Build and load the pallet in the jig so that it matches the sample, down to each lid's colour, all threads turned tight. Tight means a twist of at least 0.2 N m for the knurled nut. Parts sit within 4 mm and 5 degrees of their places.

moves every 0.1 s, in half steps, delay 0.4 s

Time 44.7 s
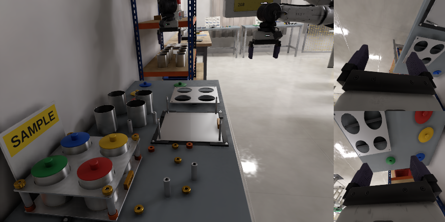C524 R504538551500600500401500514094e479441611 L606551492500600500401500514094e686510506

hold
R508500497
R521500492
R543500484
R564500474
R573500471e486556459
R571500471e501506432
R569500471e520462401
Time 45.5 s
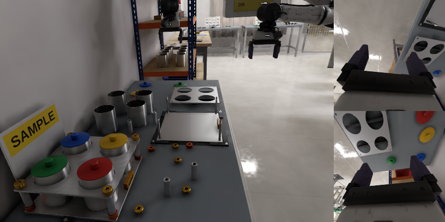C524 R506537550500600500401500514094e479442610 L606551492500600500401500514094e686510506

R569500471
R560500476
R543500484
R521500492
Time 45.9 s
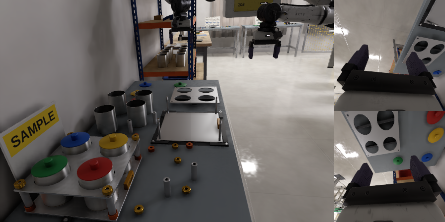C524 R521538544500600500401500514094e477450601 L606551492500600500401500514094e686510506

R508500497
hold
hold
hold
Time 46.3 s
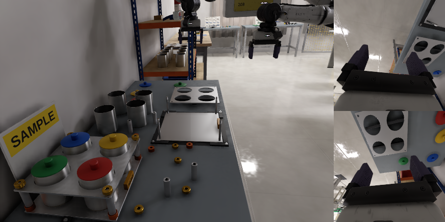C524 R532538540500600500401500514094e482443584 L606551492500600500401500514094e686510506

B502500496
B506500490
B510500482
B514500474
B519500466
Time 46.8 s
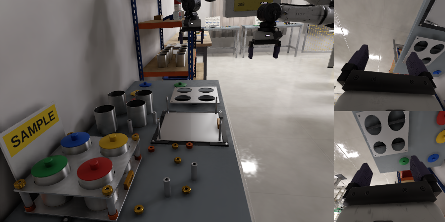C524 R532538540500600500401500514094e482442583 L606551492500600500401500514094e686510506

B524501459
B528502452
B532503446
B537505440
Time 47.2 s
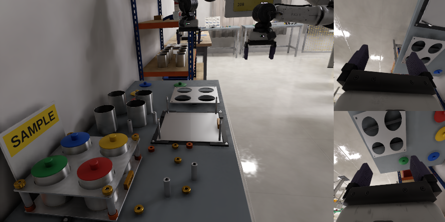C524 R527538541500600500402500520094e481442586 L599551489500600500402500520094e681510499

B541508435
B545510430
B548513425
B551517421
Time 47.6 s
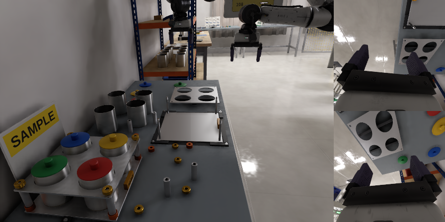C524 R517538544500600500406500534094e478442594 L580551482500600500406500534094e665510482

B552521418
B553524416
B554529413
B553533412
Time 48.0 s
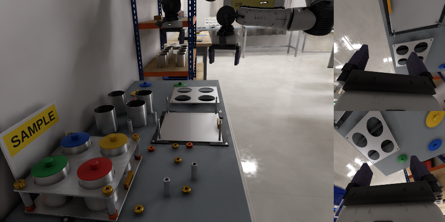C524 R506538548500600500415500553094e478442605 L555551474500600500415500552094e639510458

B551536411
B549539412
B545542413
B541544415
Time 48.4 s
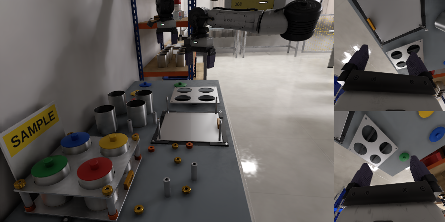C524 R500538553500600500433500574094e489442617 L527551469500600500432500574094e598510428

B537544417
B532543420
B528542423
B523541427
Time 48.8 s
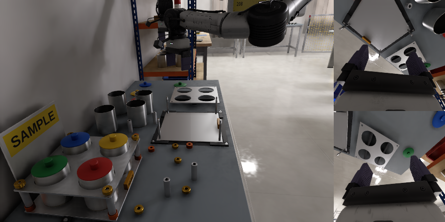C524 R501538556500600500450500587094e502442621 L508551468500600500450500587094e573510415

B519539432
B515535437
B512531444
B509528450
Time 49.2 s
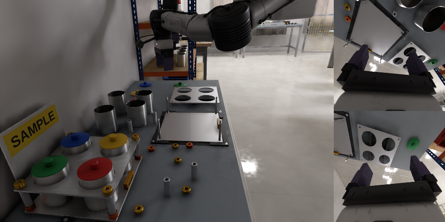C524 R508538559500600500472500596094e523442623 L495551472500600500471500596094e544510405

B507525456
B505520464
B504515471
B502511478
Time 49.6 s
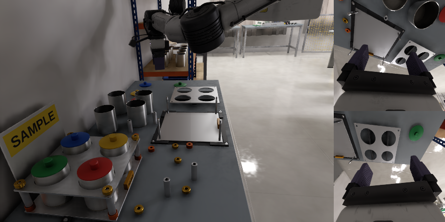C524 R517538561500600500489500599094e544442620 L490551478500600500489500599094e525510403

B501508486
hold
hold
hold
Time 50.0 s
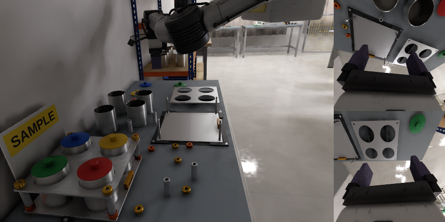C524 R524538562500600500499500600094e558442618 L488551481500600500499500600094e515510404

hold
hold
hold
hold
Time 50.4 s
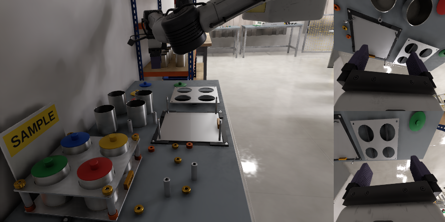C524 R525538562500600500500500600094e561442617 L488551482500600500500500600094e513510404

hold
hold
hold
hold
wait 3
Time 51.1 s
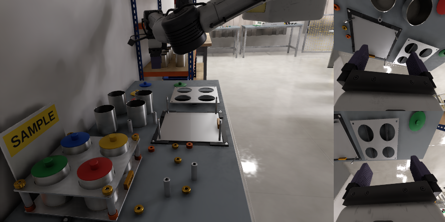C524 R525538562500600500500500600094e561442617 L488551482500600500500500600094e513510404

L497508492500490496460
L492518483501478492460
L483536468503458486460
L476550456506438479500
L468566443510418475500
L463574435515406472460
L459580434521402474460e547550449
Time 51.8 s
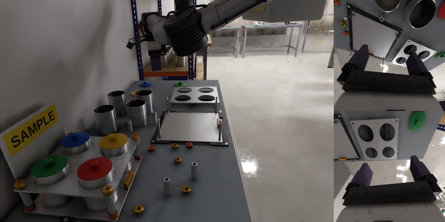C524 R525538562500600500500500600094e561442617 L487554480504600501490500599094e513511403

L457580432526400477500e551548449
L453578432528400483500e559550450
L451578433533400489500e566554453
L449580433534400495500e570554459
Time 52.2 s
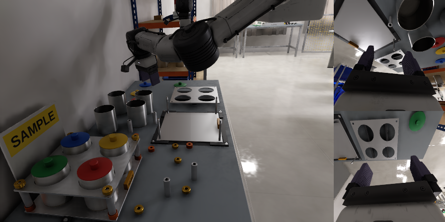C524 R525538562500600500500500600094e561442617 L480567468518597516435499576066e520521397

L449580435534404501500e569552469
L457578448526424503500
L470572465517448506500
L482554484509472505500
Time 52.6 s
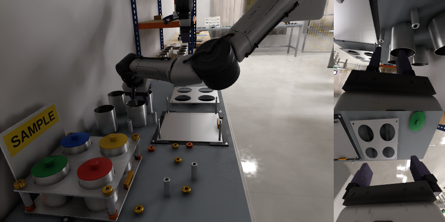C524 R525538562500600500500500600094e561442617 L469586452503587549400500505039e535534385

L493536495
hold
L498504502500500502500
hold
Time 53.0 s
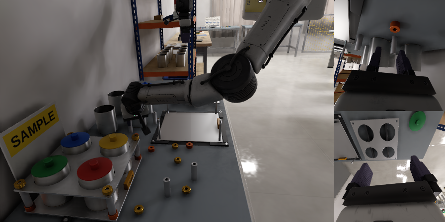C524 R525538562500600500500500600094e561442617 L463599444480579557406501466039e543540384

hold
hold
hold
L500508500
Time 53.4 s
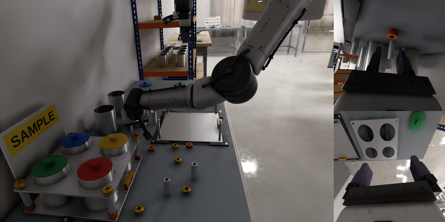C524 R525538562500600500500500600094e561442617 L462603444478579558407500463039e544542386

L500518500
L500534500
L500544500
L502540500
L502528500
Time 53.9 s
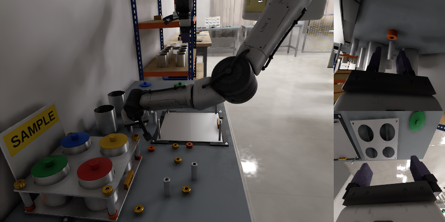C524 R525538562500600500500500600094e561442617 L462604443478579557407500464039e544542386

hold
hold
hold
L500500500500500500476
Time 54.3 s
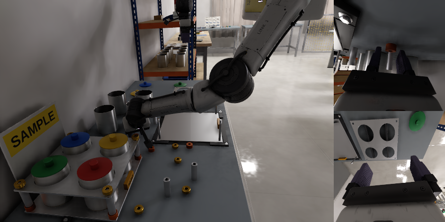C524 R525538562500600500500500600094e561442617 L462611444478579558407500464039e543544391

hold
hold
hold
hold
hold
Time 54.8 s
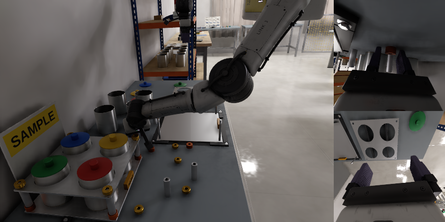C524 R525538562500600500500500600094e561442617 L462612444477579558407500464039e543544392

hold
hold
L500494500500500500490
L500484500
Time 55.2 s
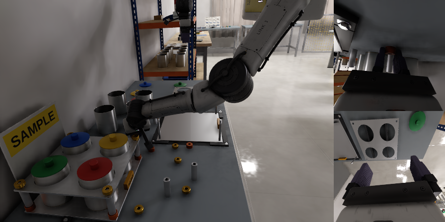C524 R525538562500600500500500600094e561442617 L462612444477579558407500464023e543544392

L502464498498502500500
L506442495500506500500
L519420490500518500500e504476441
L540404482500538500500
L566406473500560500500
L587422465502578498500
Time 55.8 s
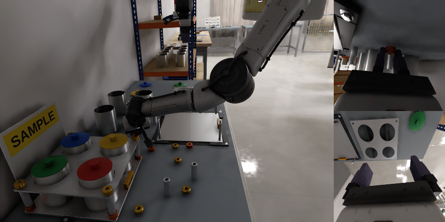C524 R525538562500600500500500600094e561442617 L462609444478579557407500464023e544543389

L589448463502580498500
L577470466502570498500
L554492476500552498500
L531510487500530498500
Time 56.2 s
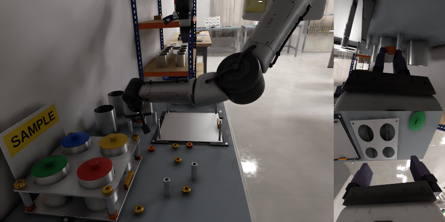C524 R525538562500600500500500600094e561442617 L472589439496579561400499494023e546536373

L514516495
hold
L500504500500502500500
hold
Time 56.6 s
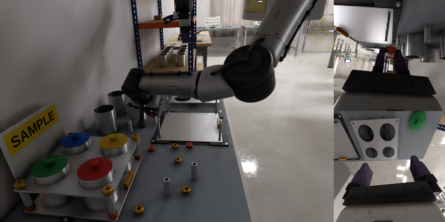C524 R525538562500600500500500600094e561442617 L486584433523579557407500538023e546533368

hold
hold
hold
hold
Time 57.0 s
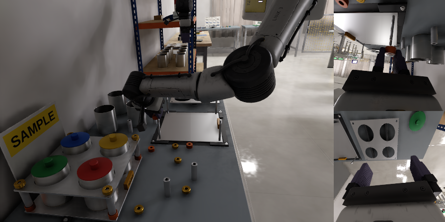C524 R525538562500600500500500600094e561442617 L487586432525579556408500540023e546533369

L505502510
L510504519
L513506525
L510508521
L505510512
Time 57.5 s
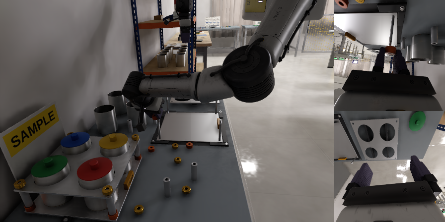C524 R525538562500600500500500600094e561442617 L487586433525579556409500540023e546533369

L500512504
L500514500
L500516500
L500524500
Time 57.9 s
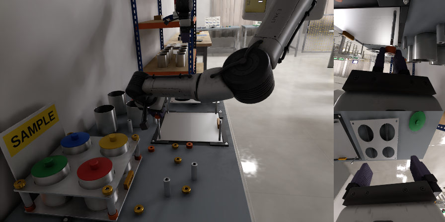C524 R525538562500600500500500600094e561442617 L489587437525579556409500540023e547535370

L500532502
L500526500
hold
hold
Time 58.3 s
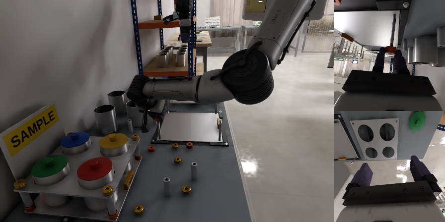C524 R525538562500600500500500600094e561442617 L489591437525579556409500540023e547536372

hold
L500514502
L500532502
L502554502
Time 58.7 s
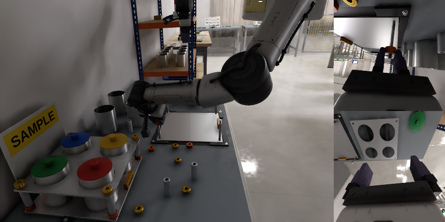C524 R525538562500600500500500600094e561442617 L489594437525579556409500540023e547537373

L500566500
L500560498
L500544500
L500528500
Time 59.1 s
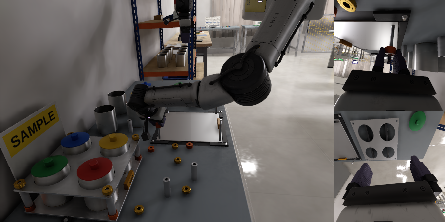C524 R525538562500600500500500600094e561442617 L489599438525579556409500540023e547538375

L500516500500500500511
L500506500
L500502500
hold
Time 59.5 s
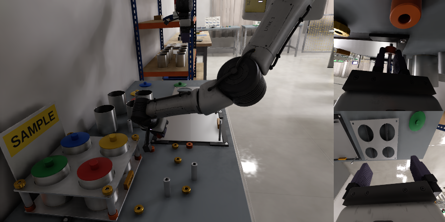C524 R525538562500600500500500600094e561442617 L489610437525579556409500540023e547542381

hold
hold
hold
hold
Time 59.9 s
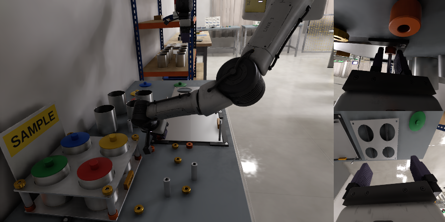C524 R525538562500600500500500600094e561442617 L489611437525579556409500540033e547542382

L500486500e499492486
L500470500e500486476
L498440498
L498414498500500500505
L498396498
L502394498
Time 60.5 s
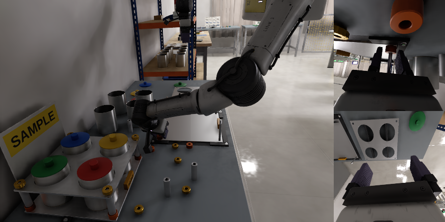C524 R525538562500600500500500600094e561442617 L489609438525579556409500540034e546542381

L514414495500496500500
L529446487500492500500
L556488472502486498500
L578518458502480498500
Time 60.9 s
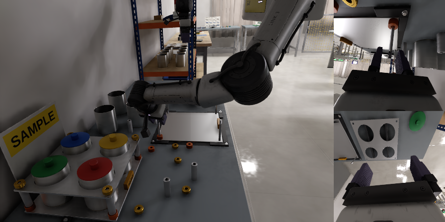C524 R525538562500600500500500600094e561442617 L489592437525579556408500540037e547537373

L597540446502474500500
L603554443500472500500
L580568456500478500500
L552576475500486500500
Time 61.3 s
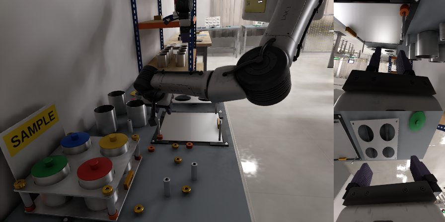C524 R525538562500600500500500600094e561442617 L497583433520579558406500533039e552533363

L523562490
L510542495e505508508
L500520498500500500500
L498508498
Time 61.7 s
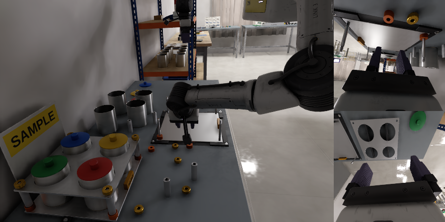C524 R525538562500600500500500600094e561442617 L515595423510579560401500517039e572532351

hold
hold
hold
L500508500
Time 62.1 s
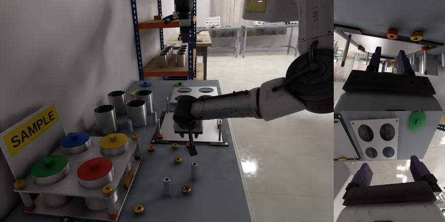C524 R525538562500600500500500600094e561442617 L517602422509579561401500515039e575534352

L500518500
L502534500
L500544500
L500540500
L500528500
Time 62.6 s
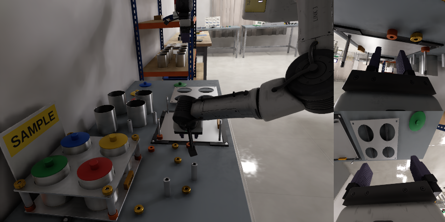C524 R525538562500600500500500600094e561442617 L517603422509579561401500515039e575534352

hold
hold
L500500500
hold
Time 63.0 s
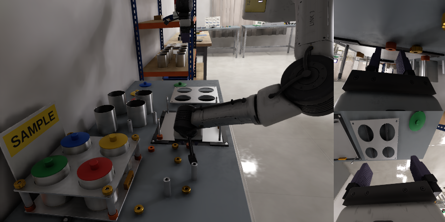C524 R525538562500600500500500600094e561442617 L517611422509579561401500515039e575538355

L500500500500500500476
hold
hold
hold
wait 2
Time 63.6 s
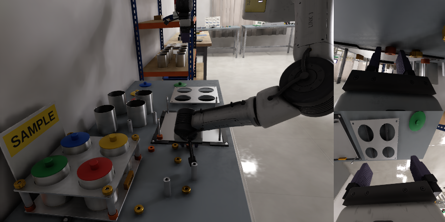C524 R525538562500600500500500600094e561442617 L517612422509579561401500515039e575538356

hold
hold
L500498500
L500486500
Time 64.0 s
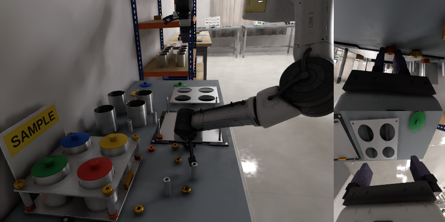C524 R525538562500600500500500600094e561442617 L517612422509579561401500515023e575538356

L502468500
L512440499
L528416501
L565410504
L597420504
L611440507
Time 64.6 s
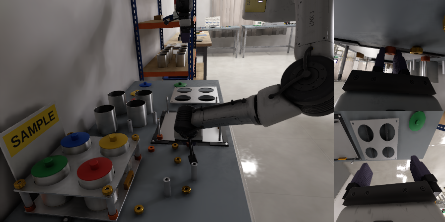C524 R525538562500600500500500600094e561442617 L517609422509579561401500515023e575537355

L603458506
L575474507
L547486503
L520494502
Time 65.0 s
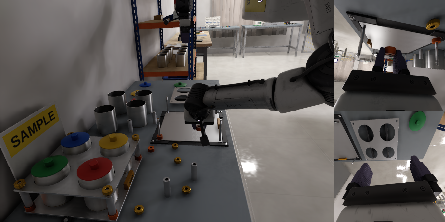C524 R525538562500600500500500600094e561442617 L529592423509579560401499515023e582527344

hold
hold
L500500500
hold
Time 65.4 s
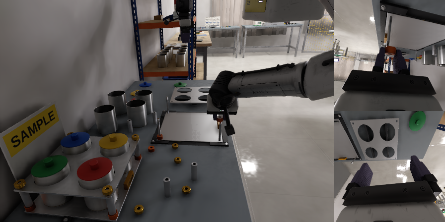C524 R525538562500600500500500600094e561442617 L545586424509579561401500515023e590519338

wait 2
L503502510
L504504520
L505506528
L503506526
L501510514
